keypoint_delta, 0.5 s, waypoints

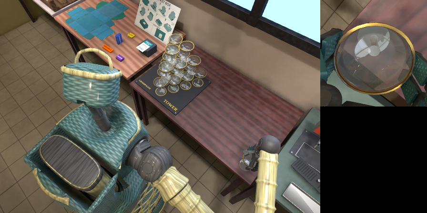R 461 1139 352, -1 100 1, 28 -1 96, 90. Base. Camera 1279, -3 85 53, 100 3 0

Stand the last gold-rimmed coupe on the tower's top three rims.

R419392649502499509499500490
